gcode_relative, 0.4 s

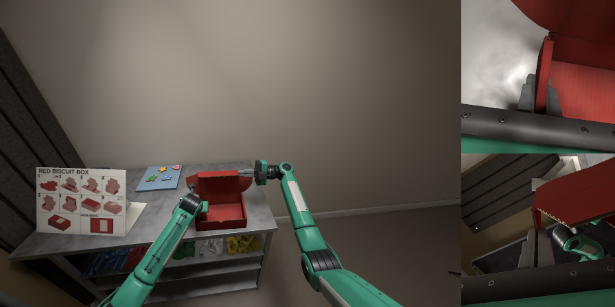R 699 -116 1089, 6 100 0, -28 1 -96, 2. L 680 95 885, 56 -2 -83, -4 -100 0, 9. Base. Camera 142 -10 1543, 85 -9 -52, -11 -99 0

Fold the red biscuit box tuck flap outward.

T1 G91 G1 X-0.8 Y-0.3 Z-11.4 A-0.6 B-16.5 C0.1 S0.1
T2 G91 G1 X0.0 Y0.0 Z0.0 A0.0 B0.0 C0.0 S4.3
